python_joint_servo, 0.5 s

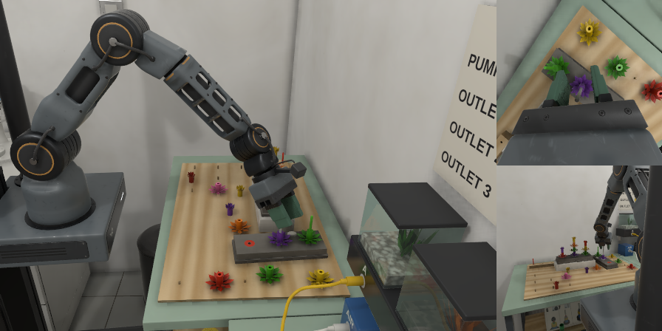R joints 8 32 105 -61 24 -91, 591 -142 116, 43 -42 -79, -70 -72 0, 37. Torso joints 521. Base. Camera 386 -848 613, 14 88 -45, 99 -14 3
arm.servo_j([0.137, 0.552, 1.826, -1.070, 0.424, -1.586])
arm.gripper.move(0.037)
torso.move(0.521)
base.move(0.000, 0.000, 0.000)

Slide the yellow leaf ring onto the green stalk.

arm.servo_j([0.326, 0.781, 1.393, -0.258, 0.585, -2.623])
arm.gripper.move(0.042)
